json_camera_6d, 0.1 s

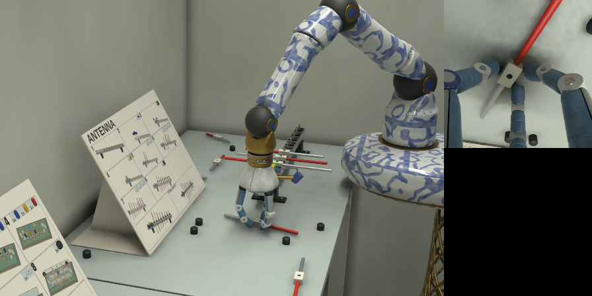R 86 177 1623, -1 94 34, -49 29 -82, 29, tips 0 -34 147, 15 8 146, -15 9 146. Base. Camera 713, 2 -94 -33
{"arm": {"position": [0.086, 0.177, 1.623], "rotation": [0.873, 0.174, -0.456, -0.487, 0.287, -0.825], "gripper": 0.029, "thumb": [0.000, -0.034, 0.147], "index": [0.015, 0.008, 0.146], "middle": [-0.015, 0.009, 0.146]}, "base": [0.000, 0.000, 0.000]}

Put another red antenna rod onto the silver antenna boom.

{"arm": {"position": [0.088, 0.177, 1.624], "rotation": [0.873, 0.174, -0.455, -0.487, 0.287, -0.825], "gripper": 0.021, "thumb": [0.000, -0.029, 0.147], "index": [0.011, 0.007, 0.146], "middle": [-0.011, 0.007, 0.146]}, "base": [0.000, 0.000, 0.000]}
